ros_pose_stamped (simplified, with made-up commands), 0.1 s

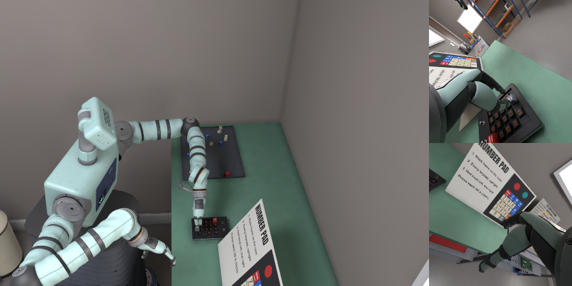R 420 -282 224, 0 0 -100, 100 0 0, 81, tips 13 -10 103, 18 89 104, 3 90 105. L 477 19 54, 2 -5 -100, -29 95 -6, 8, tips 12 -25 104, 13 -53 105, 6 -38 53. Camera 723 -985 1331, -14 76 -63, 98 21 3
right_pose: {position: {x: 0.4205, y: -0.2824, z: 0.2236}, orientation: {x: -0.707, y: -0.707, z: 0.001, w: 0.001}}
right_gripper: {position: 0.0806}
right_thumb: {thumb_x: 0.0126, thumb_y: -0.0104, thumb_z: 0.1033}
right_index: {index_x: 0.0178, index_y: 0.0890, index_z: 0.1043}
right_middle: {middle_x: 0.0034, middle_y: 0.0896, middle_z: 0.1053}
left_pose: {position: {x: 0.4768, y: 0.0188, z: 0.0541}, orientation: {x: -0.149, y: 0.988, z: -0.027, w: 0.006}}
left_gripper: {position: 0.0078}
left_thumb: {thumb_x: 0.0116, thumb_y: -0.0251, thumb_z: 0.1041}
left_index: {index_x: 0.0132, index_y: -0.0535, index_z: 0.1053}
left_middle: {middle_x: 0.0055, middle_y: -0.0375, middle_z: 0.0531}

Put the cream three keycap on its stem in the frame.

right_pose: {position: {x: 0.4201, y: -0.2825, z: 0.2236}, orientation: {x: -0.707, y: -0.707, z: 0.001, w: 0.001}}
right_thumb: {thumb_x: 0.0126, thumb_y: -0.0103, thumb_z: 0.1033}
left_pose: {position: {x: 0.4766, y: 0.0186, z: 0.0925}, orientation: {x: -0.149, y: 0.989, z: -0.027, w: 0.006}}
left_gripper: {position: 0.0156}
left_thumb: {thumb_x: 0.0126, thumb_y: -0.0192, thumb_z: 0.1041}
left_index: {index_x: 0.0132, index_y: -0.0585, index_z: 0.1053}
left_middle: {middle_x: 0.0055, middle_y: -0.0370, middle_z: 0.0588}
